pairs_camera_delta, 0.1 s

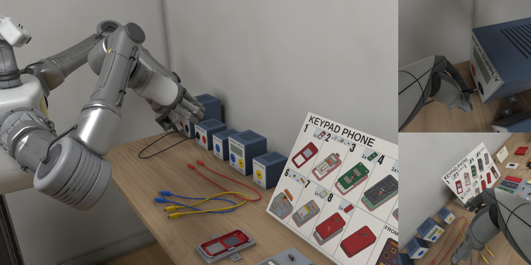R -47 -76 1090, 29 32 90, 83 40 -40, 104, tips 9 -10 133, 25 112 135, 7 113 135, -11 113 131. L -82 -7 1697, 58 74 34, 46 4 -89, 0, tips 18 -40 122, 20 -61 123, 7 -49 67, -11 -47 60. Base. Camera 670, -8 -92 -38

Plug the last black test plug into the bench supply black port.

R: position x=+0 y=+0 z=+0 rotation rx=+0.0 ry=+0.0 rz=-0.1 | L: position x=+6 y=-2 z=+3 rotation rx=+0.0 ry=+0.0 rz=-0.1 thumb thumb_x=+1 thumb_y=-11 thumb_z=-4 index index_x=+1 index_y=+9 index_z=-4 middle middle_x=+0 middle_y=+0 middle_z=+0 ring ring_x=+0 ring_y=+0 ring_z=+0 | base forward=+0 left=+0 turn_left=+0.0
